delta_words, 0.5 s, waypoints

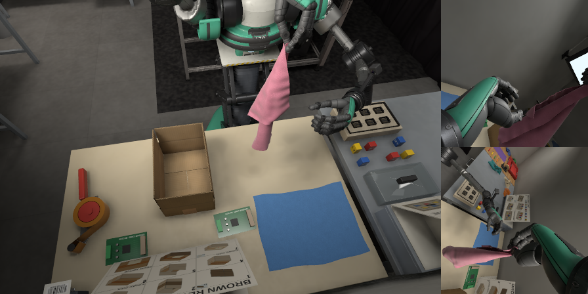R 145 345 468, -6 94 -35, 98 0 -18, 0, tips 15 51 120, 25 54 124, 5 55 125, -12 50 122, -28 52 110. L 268 540 433, -100 -6 -5, -6 14 99, 27, tips 15 -26 124, 21 -68 125, 4 -68 125, -12 -68 121, -28 -71 109. Base. Camera 1711, 0 86 51, 100 0 0

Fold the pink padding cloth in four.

R right 1 up 1 away 1t505525484i495482491m500491495r500501500l500501500 L left 38 up 20 near 16 tipaway 7 ccw 1 tipleft 2 close 2t500500500i500501501m500501500r500501500l500501500 B500500500
